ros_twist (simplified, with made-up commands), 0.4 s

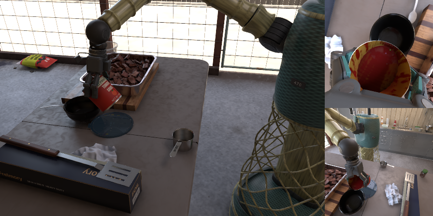R 866 -435 1006, 17 1 -99, -68 -72 -13, 100. Camera 1166 495 1507, -47 -71 -53, -83 55 -1

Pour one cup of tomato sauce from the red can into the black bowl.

twist: {linear: {x: 0.002, y: -0.005, z: -0.015}, angular: {x: 0.25, y: 0.22, z: 0.00}}
gripper: {position: 0.085}
